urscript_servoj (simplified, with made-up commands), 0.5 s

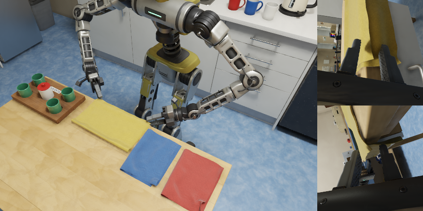R joints 44 59 -102 92 -147 -34 104, 377 -148 800, 42 87 -26, -11 -24 -97, 30. L joints -17 53 -38 106 16 16 -78, 331 155 799, 67 -70 -26, -18 19 -97, 30. Torso joints 448. Base. Camera 886 656 1691, -54 -44 -72, -64 77 1
right: servoj([0.7596, 1.0294, -1.7817, 1.6101, -2.5663, -0.5887, 1.8157])
right: rq_move(186)
left: servoj([-0.3022, 0.9261, -0.6594, 1.8534, 0.2812, 0.2832, -1.3669])
left: rq_move(186)
set_torso([0.448])
set_base([0.000, 0.000, 0.0000])

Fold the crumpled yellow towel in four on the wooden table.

right: servoj([0.7613, 1.0187, -1.7780, 1.6079, -2.5617, -0.5794, 1.8145])
left: servoj([-0.2935, 0.9128, -0.6623, 1.8485, 0.2782, 0.2768, -1.3671])
set_base([0.000, 0.000, 0.0001])
